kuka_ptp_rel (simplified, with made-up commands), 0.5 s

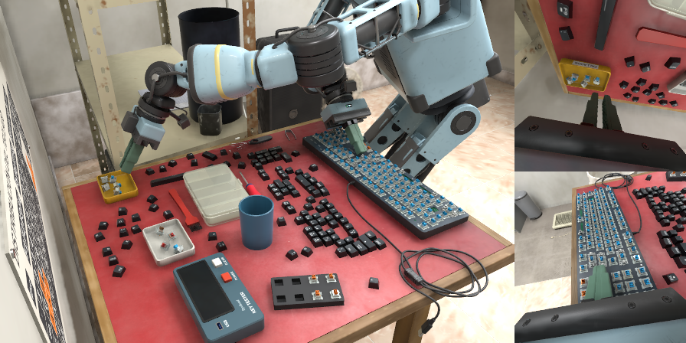R joints 62 -15 -85 89 49 -57 158, 191 313 784, -25 71 -66, 92 38 6, 0. L joints 104 38 -88 59 58 -56 51, 735 391 829, 52 19 -83, -33 95 2, 10. Torso joints 397. Base. Camera 514 1258 1346, -6 -84 -54, -100 9 -2

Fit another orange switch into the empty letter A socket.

L: PTP_REL {A1 3.82, A2 17.38, A3 0.66, A4 16.79, A5 9.48, A6 -8.44, A7 -10.06}
L: GRIP(9.8)
